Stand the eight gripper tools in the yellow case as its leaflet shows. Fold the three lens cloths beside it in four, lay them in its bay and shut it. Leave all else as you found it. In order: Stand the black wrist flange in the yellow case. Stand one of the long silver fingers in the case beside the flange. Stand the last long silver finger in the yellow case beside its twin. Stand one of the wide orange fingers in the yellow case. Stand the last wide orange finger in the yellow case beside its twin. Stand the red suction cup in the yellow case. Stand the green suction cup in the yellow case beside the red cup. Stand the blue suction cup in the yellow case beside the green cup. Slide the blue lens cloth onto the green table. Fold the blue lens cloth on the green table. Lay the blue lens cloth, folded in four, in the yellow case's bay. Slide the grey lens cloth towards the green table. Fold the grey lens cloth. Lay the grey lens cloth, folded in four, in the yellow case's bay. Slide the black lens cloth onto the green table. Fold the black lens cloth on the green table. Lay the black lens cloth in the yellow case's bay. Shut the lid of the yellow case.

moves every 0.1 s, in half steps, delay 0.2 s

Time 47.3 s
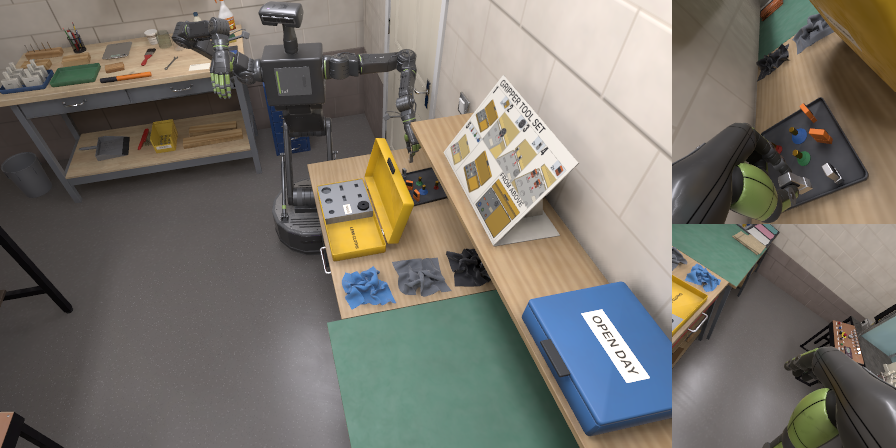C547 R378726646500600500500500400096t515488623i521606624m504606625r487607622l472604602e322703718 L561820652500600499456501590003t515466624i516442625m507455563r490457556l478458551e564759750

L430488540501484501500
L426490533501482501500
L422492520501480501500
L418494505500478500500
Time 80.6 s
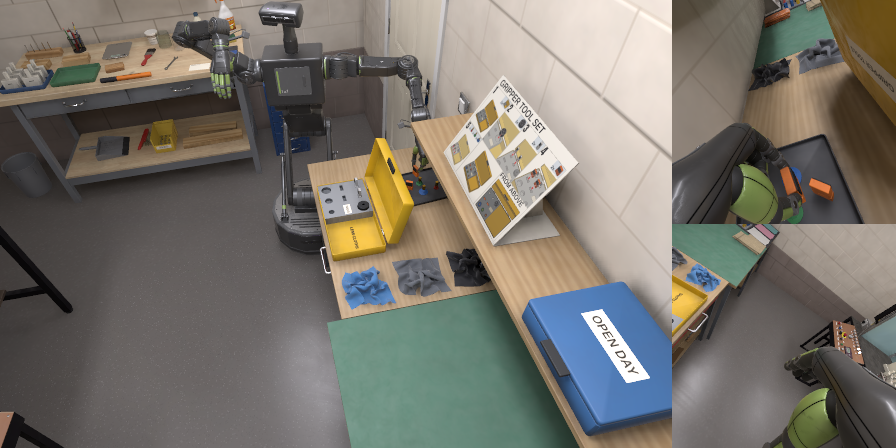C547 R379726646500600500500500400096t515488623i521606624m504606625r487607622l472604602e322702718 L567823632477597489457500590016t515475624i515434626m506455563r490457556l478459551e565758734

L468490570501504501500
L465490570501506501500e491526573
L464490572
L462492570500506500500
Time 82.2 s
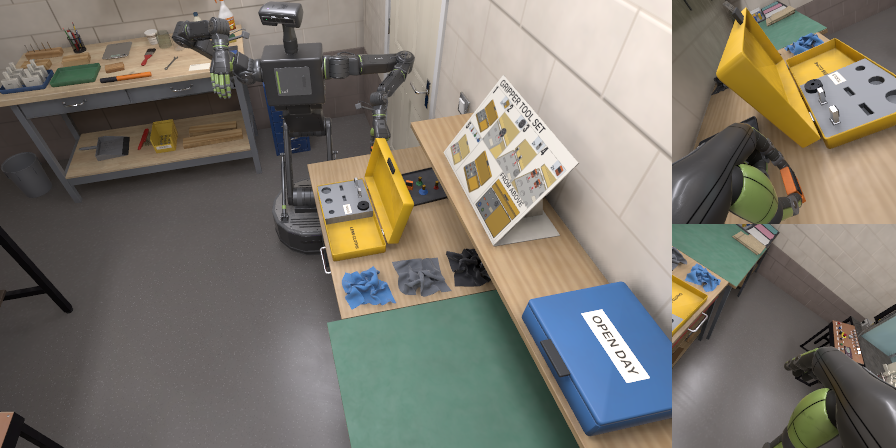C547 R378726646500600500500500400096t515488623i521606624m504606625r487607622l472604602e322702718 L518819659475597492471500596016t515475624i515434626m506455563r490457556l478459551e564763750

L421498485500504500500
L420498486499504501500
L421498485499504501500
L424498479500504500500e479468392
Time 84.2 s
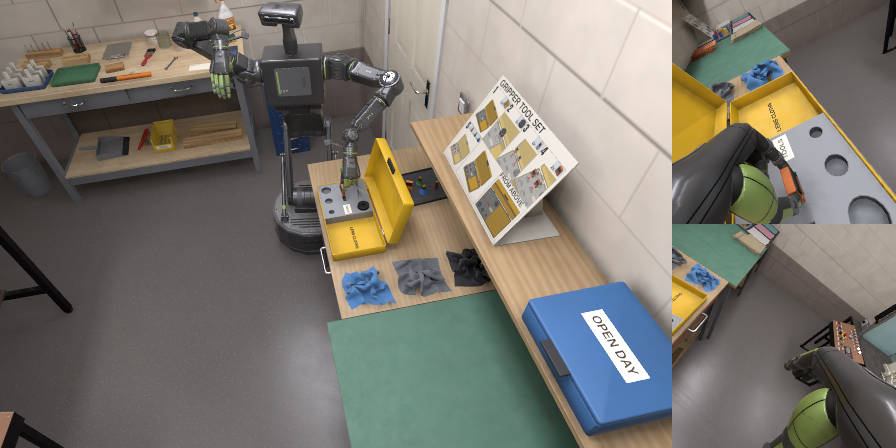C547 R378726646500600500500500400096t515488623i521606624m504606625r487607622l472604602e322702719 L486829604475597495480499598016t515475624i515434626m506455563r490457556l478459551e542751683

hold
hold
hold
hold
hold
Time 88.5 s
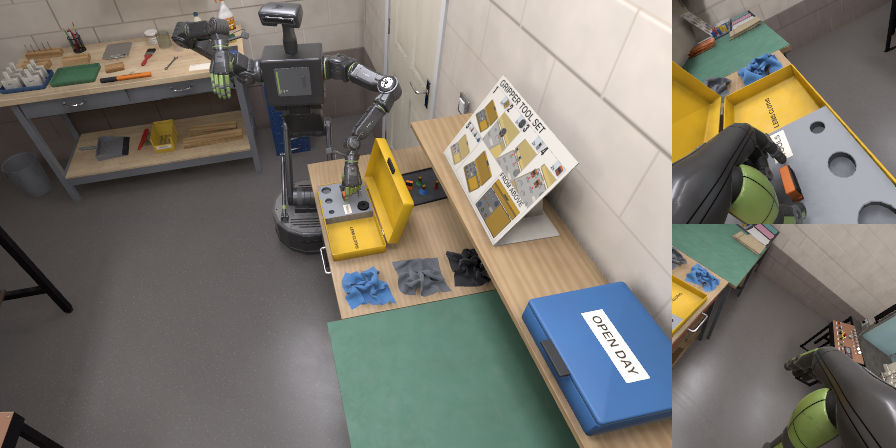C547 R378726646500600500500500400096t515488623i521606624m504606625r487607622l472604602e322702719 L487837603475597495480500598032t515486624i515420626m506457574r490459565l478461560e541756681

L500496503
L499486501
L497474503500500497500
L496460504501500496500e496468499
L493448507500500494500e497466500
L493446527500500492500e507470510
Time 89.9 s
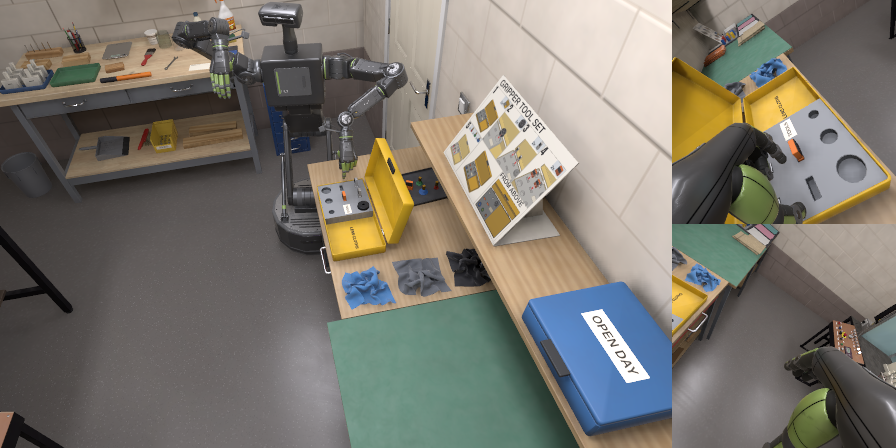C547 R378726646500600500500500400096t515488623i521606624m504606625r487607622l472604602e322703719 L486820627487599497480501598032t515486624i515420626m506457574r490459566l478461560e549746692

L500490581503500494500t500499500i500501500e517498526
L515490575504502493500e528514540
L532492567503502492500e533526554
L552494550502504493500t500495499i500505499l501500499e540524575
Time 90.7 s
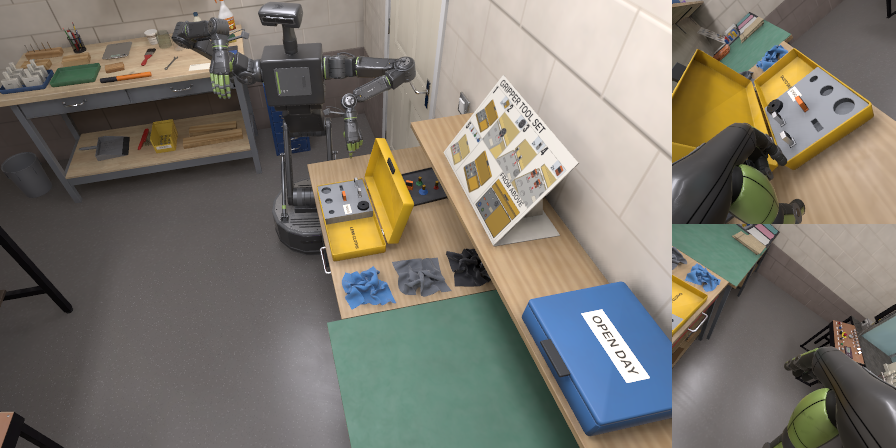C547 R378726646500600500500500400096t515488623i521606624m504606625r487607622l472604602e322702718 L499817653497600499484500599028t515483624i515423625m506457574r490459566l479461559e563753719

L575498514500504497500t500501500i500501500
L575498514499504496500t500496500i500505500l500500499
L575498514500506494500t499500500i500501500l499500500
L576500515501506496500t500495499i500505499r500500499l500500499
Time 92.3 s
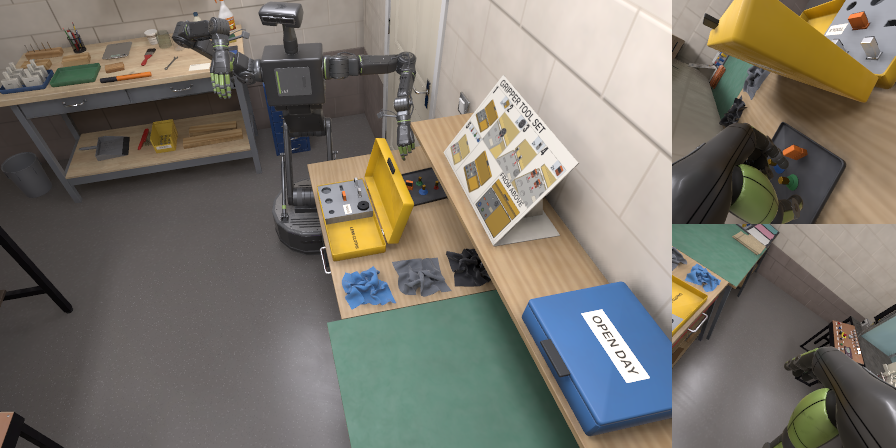C547 R378726646500600500500500400096t515488623i521606624m504606625r487607622l472604602e322702718 L558822645521598496517501599021t515478624i516429625m506456574r490460566l479461559e565761742

L508528439496518484500
L494530448496514487500
L484528457496510490500e494490448
L482520470497506494500e495492460
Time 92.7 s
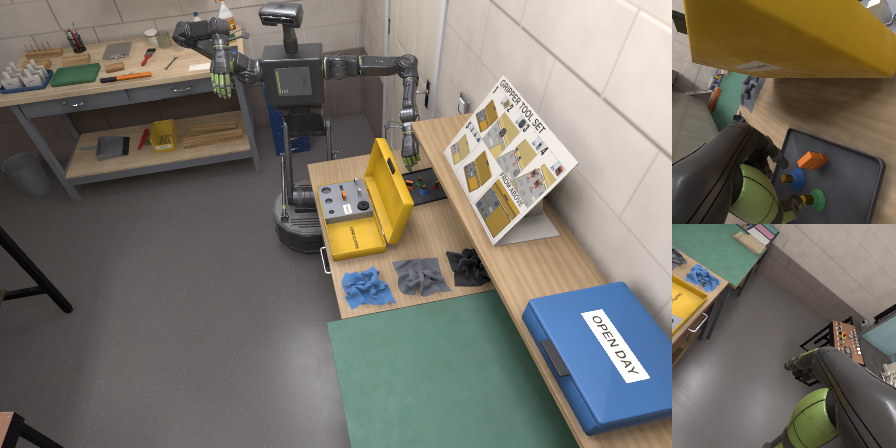C547 R379726646500600500500500400096t515488623i521606624m504606625r487607622l472604602e322702718 L563828631531594490532500595021t515478624i516429625m506456574r490460566l479461559e565758728

L486514483499504496500
L493506493
hold
hold
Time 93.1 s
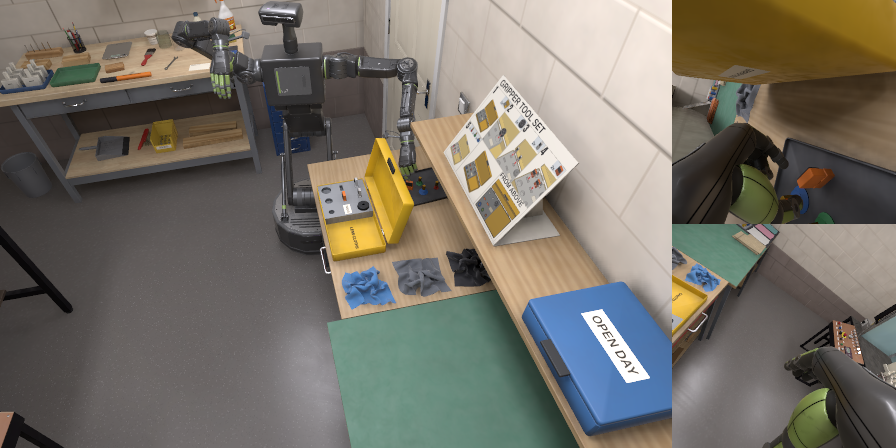C547 R378726646500600500500500400096t515488623i521606624m504606625r487607622l472604602e322702718 L560833624535593487536500593021t515478624i516429625m506456574r490460566l479461559e563757722

hold
hold
hold
hold
L499494501
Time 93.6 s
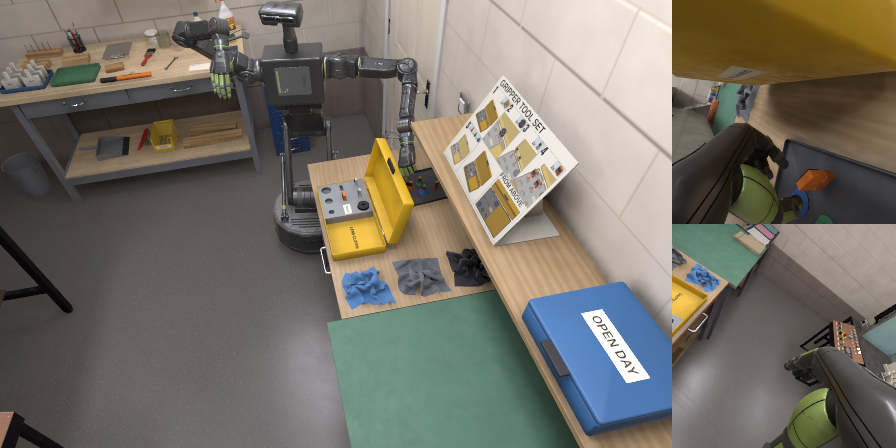C547 R378726646500600500500500400096t515488623i521606624m504606625r487607622l472604602e322702718 L560833624535593487536500593021t515478624i516429625m506456574r490460566l479461559e563757722

hold
hold
L497498503
hold
hold
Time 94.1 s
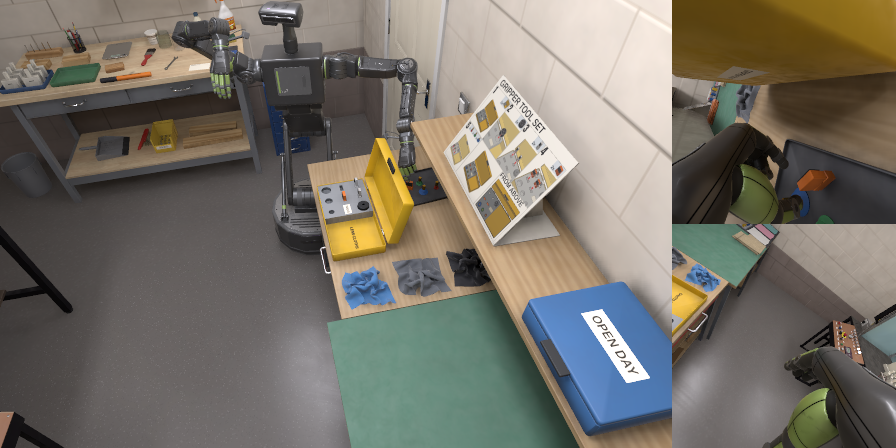C547 R378726646500600500500500400096t515488623i521606624m504606625r487607622l472604602e322702718 L560833624535593487536500593021t515478624i516429625m506456574r490460566l479461559e563757722

L499502501
L497508500
L497512500
L497516500
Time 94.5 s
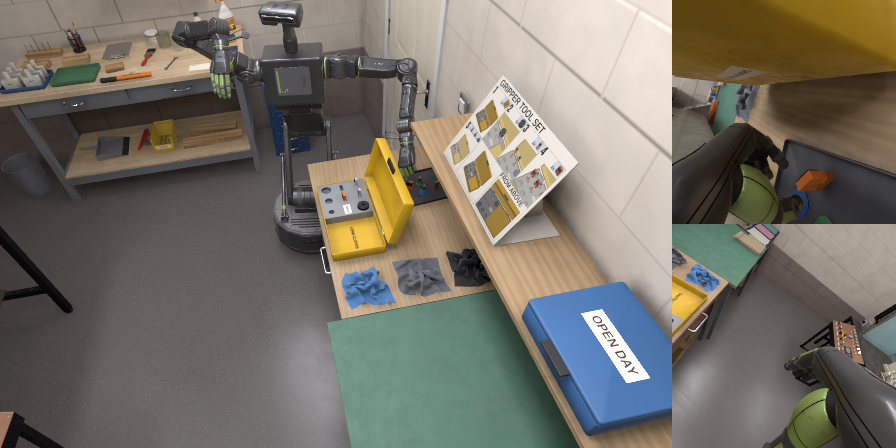C547 R378726646500600500500500400096t515488623i521606624m504606625r487607622l472604602e322702718 L560834624535593487536500593021t515478624i516429625m506456574r490460566l479461559e563757721

L497520500
L497522503
L497518503
L499512501
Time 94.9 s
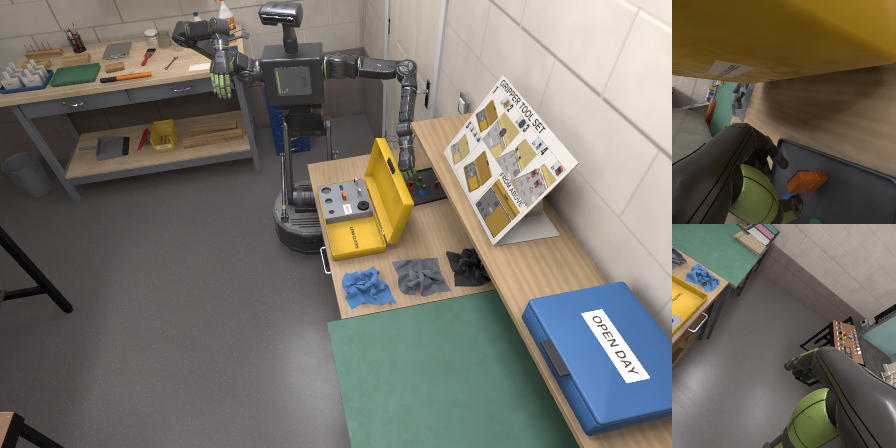C547 R378726646500600500500500400096t515488623i521606624m504606625r487607622l472604602e322702718 L560839624535593487536500593021t515478624i516429625m506456574r490460566l479461559e563758719

L499508501
L499504501
hold
hold
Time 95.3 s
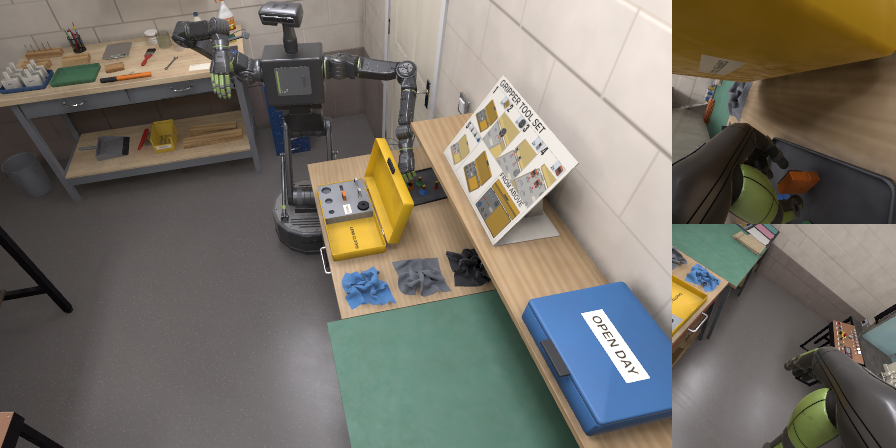C547 R378726646500600500500500400096t515488623i521606624m504606625r487607622l472604602e322702718 L560841624535593487536500593021t515478624i516429625m506456574r490460566l479461559e562759718

hold
Lt500496500i499504500
hold
Lt500496500i500504500
Lt500497500i500505500
Lt500497500
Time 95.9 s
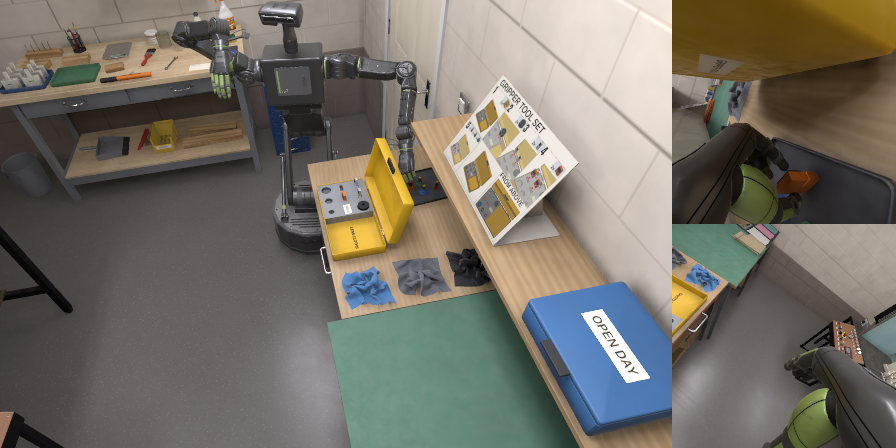C547 R378726646500600500500500400096t515488623i521606624m504606625r487607622l472604602e322702718 L560842624535593487536500593015t515474624i515433625m506456574r490460566l479461559e562759718

Lt500497500i500505500
Lt500497500i501505500
Lt500497500i501505500
Lt500497500i501505500
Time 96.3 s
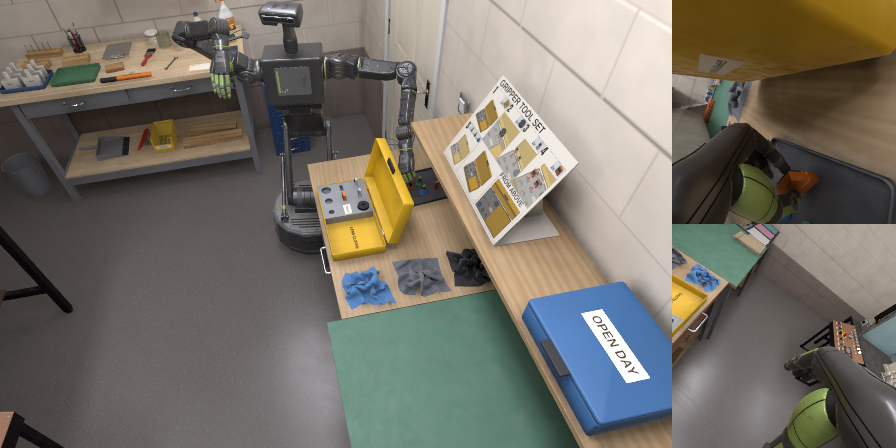C547 R378726646500600500500500400096t515488623i521606624m504606625r487607622l472604602e322702718 L560841624535593487536500593009t515471624i515438625m506456574r490460566l479461559e562759718

Lt500502500i500505500
hold
Lt500495499i500504498m500500499r500500499
Lt501488497i502508496m500500497r500500497l500500498
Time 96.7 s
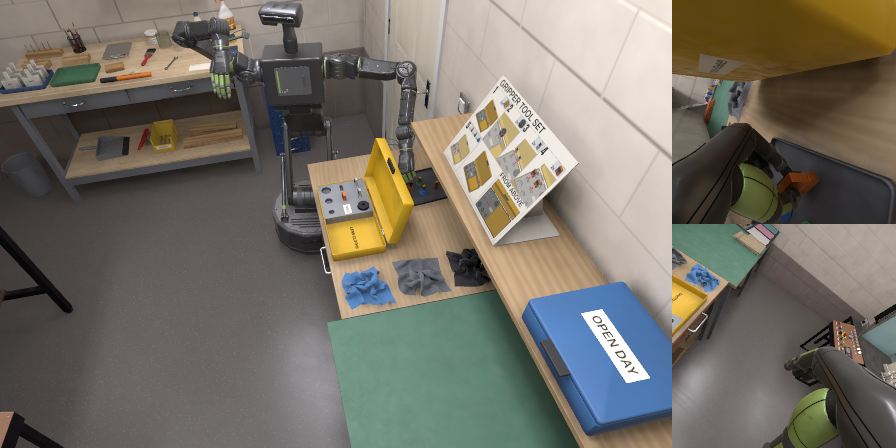C547 R378726646500600500500500400096t515488623i521606624m504606625r487607622l472604602e322702718 L560841624535593487536500593007t515471624i516444626m506456574r490460566l479461559e562759718

Lt501485496i502512495
Lm500500497r500500497l501500497
Lt501488497m500500497r500500497
Lm500500497r500500497l501499498
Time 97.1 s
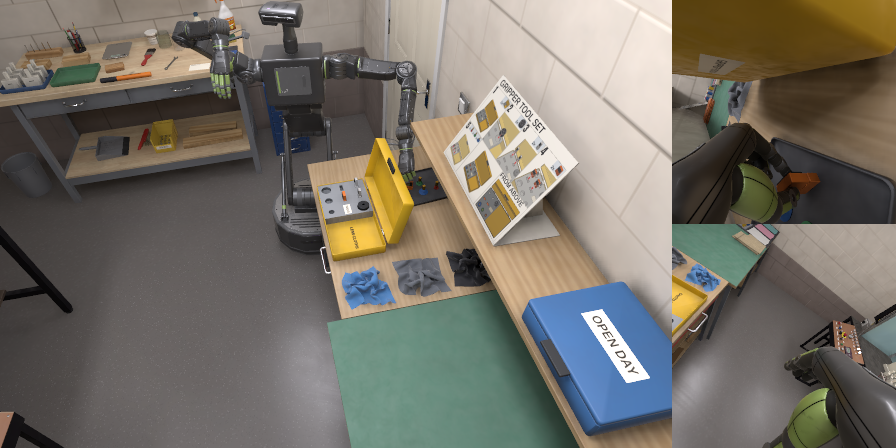C547 R378726646500600500500500400096t515488623i521606624m504606625r487607622l472604602e322702718 L560842624535593487536500593003t515468624i516444625m506456571r490460563l479461557e562759718

Lm500500497r500500497l500500498
hold
Lm500500497r500500497l500500498
hold
L500490503m500500497r500499498l500499498
L501480507
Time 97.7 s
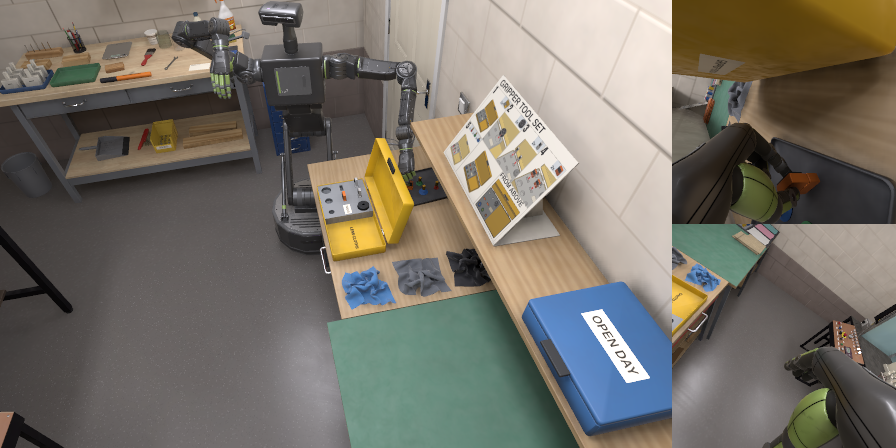C547 R378726646500600500500500400096t515488623i521606624m504606625r487607622l472604602e322702718 L560842624535593487536500593003t515468624i516444625m506456566r491460558l479460553e562759718

L504466510m500499497l500499499
L507452513r499499499l500499499
L504444521
L500438534500502500500
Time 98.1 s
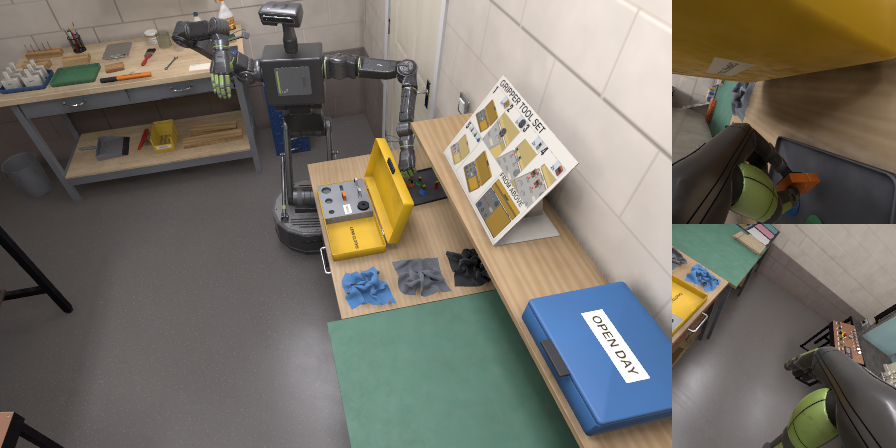C547 R378726646500600500500500400096t515488623i521606624m504606625r487607622l472604602e322702719 L561835625535593487536500593004t515468624i516444625m507455563r490459557l479459551e564758722

L489446552500504500500r500498499l500499500
L475462566500506500500
L468476573500506500500e500518578
L465482573500506500500e495528575
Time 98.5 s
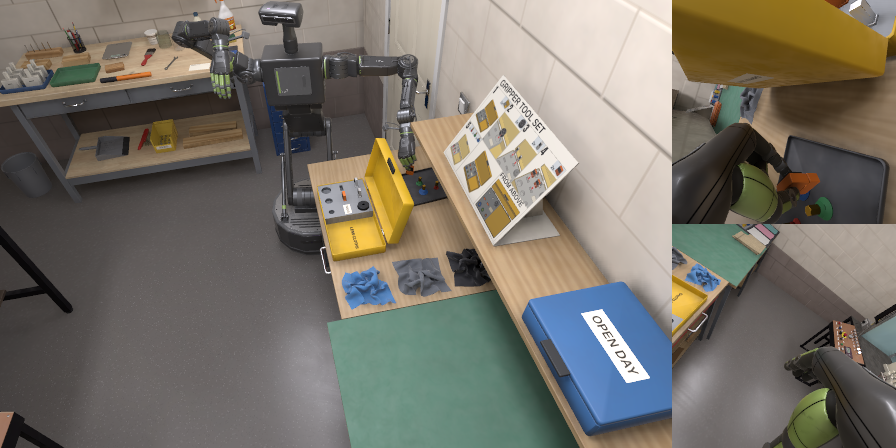C547 R378726646500600500500500400096t515488623i521606624m504606625r487607622l472604602e322702718 L559825636534593486538500592004t515468624i516444625m507454562r490458556l478458551e565759736

L464486572500506500500e493524576
L464486572500506500500e488522571
L458488569503508500500
L448486559501510501500
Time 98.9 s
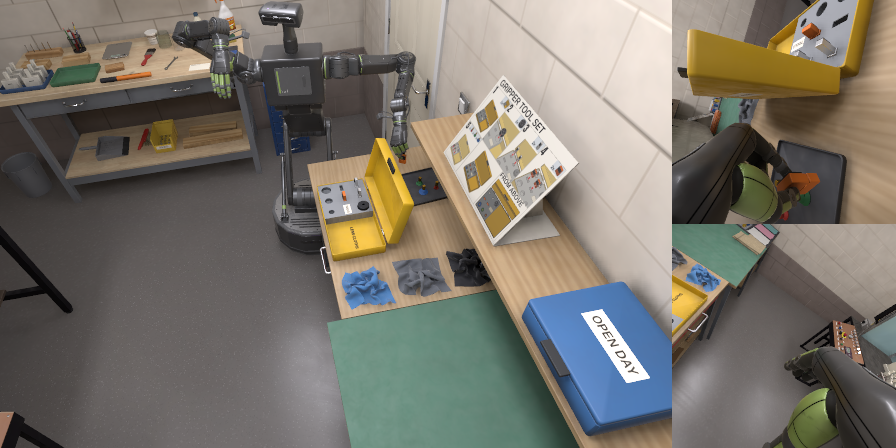C547 R378726646500600500500500400096t515488623i521606624m504606625r487607622l472604602e322702718 L552821651534593484543500591004t515468624i516444625m507454562r490457556l478458551e564764753

L436490540500512500500
L426494516500516500500
L422498498501518501500
L420498489501520501500
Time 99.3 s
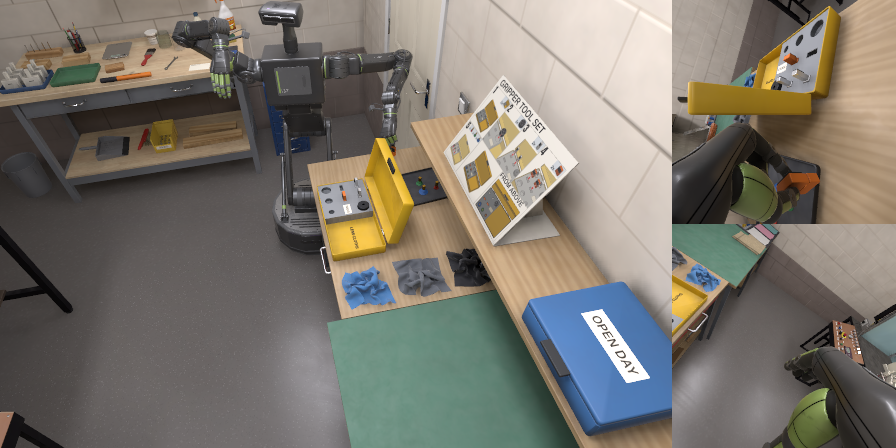C547 R378726647500600500500500400096t515488623i521606624m504606625r487607622l472604602e322702718 L538819660532593480551501586004t515468624i516444625m507454562r490457556l478458551e562765760

L420498486500518500500e511492448
L420498486500518500500e509492441
L421498488500518500500
L421498488500518500500
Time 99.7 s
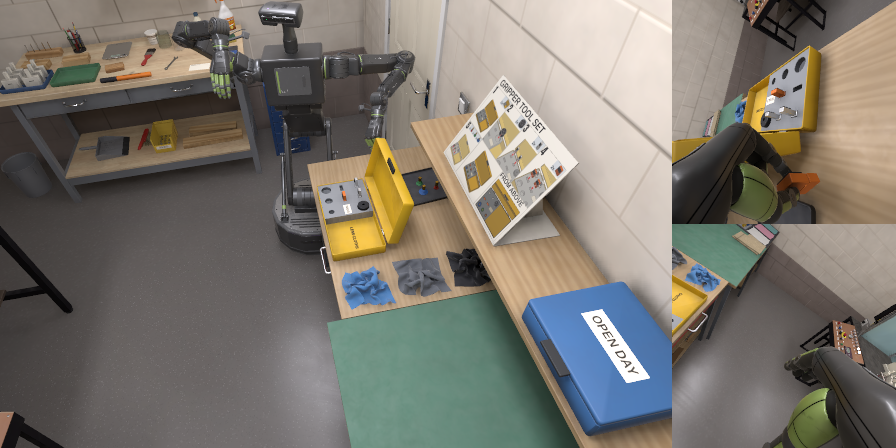C547 R378726646500600500500500400096t515488623i521606624m504606625r487607622l472604602e322702718 L521819657529593476563500578004t515468624i516444625m507454562r490457556l478458551e564763749

L420500489500518500500
L420498489500518500500
L421498488500518500500
L421498488499518501500
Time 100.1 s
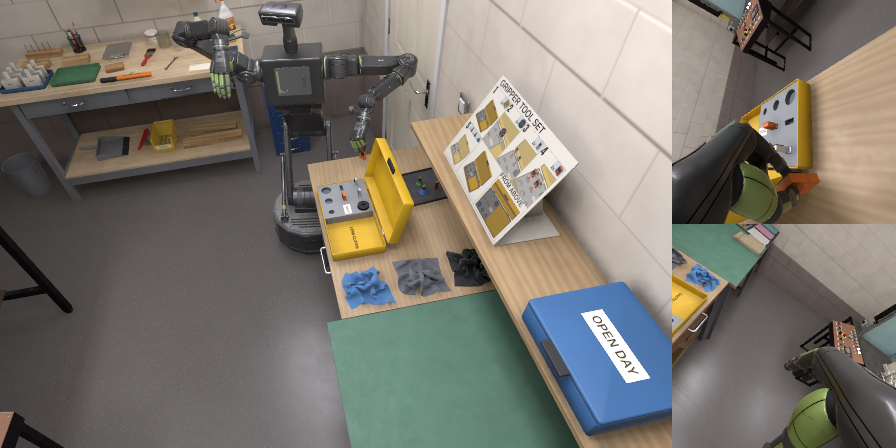C547 R378726646500600500500500400096t515488623i521606624m504606625r487607622l472604602e322702718 L504820654526593473573500569004t515468624i516444625m507454562r490457556l478458551e565758733

L422496486499518501500
L425498484500518500500e477474413
L435500471500522500500t502487496i502511496
L452502454500526500500
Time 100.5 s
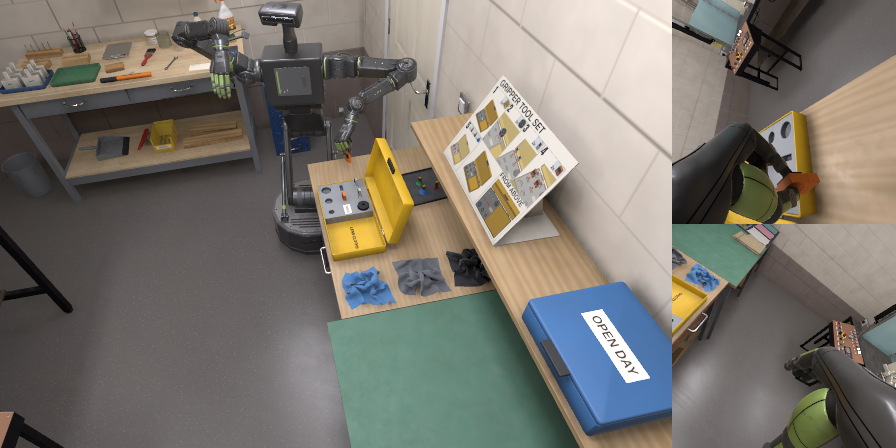C547 R378726646500600500500500400096t515488623i521606624m504606625r487607622l472604602e322702718 L487820651522593470581500558004t515468624i516444625m507454562r490457556l478458551e561754713

L471508442501528501500
L485510431500530500500
L497512425499530501500e475488457
L501512424499530501500e474496459
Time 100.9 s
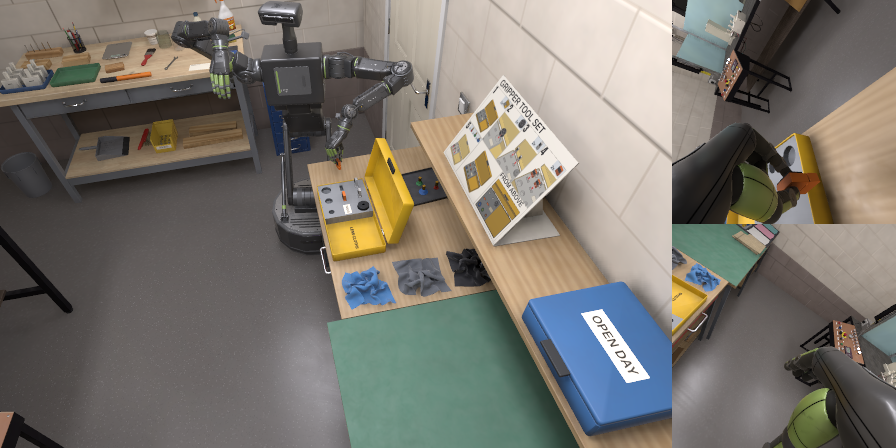C547 R378726646500600500500500400096t515488623i521606624m504606625r487607622l472604602e322702718 L479822638516593467592499540004t515468624i516444625m507455562r490457556l478458551e555749700

L506520435499526501500e478512466
L512528452497518500500e486524477
L515528469497512500500e493526487
L512522480499508501500
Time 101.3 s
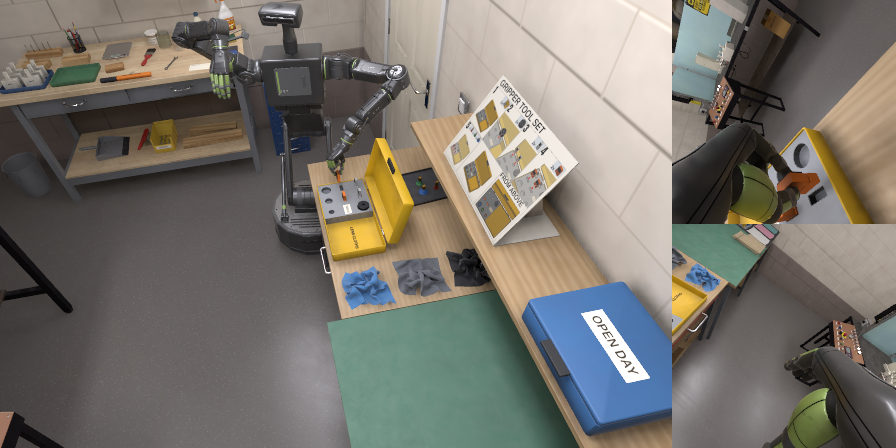C547 R378726646500600500500500400096t515488623i521606624m504606625r487607622l472604602e322703719 L480827623509593464597500523004t515468624i516444625m507455562r490457556l478458551e550751693

L510514490500504500500
hold
hold
L499498501
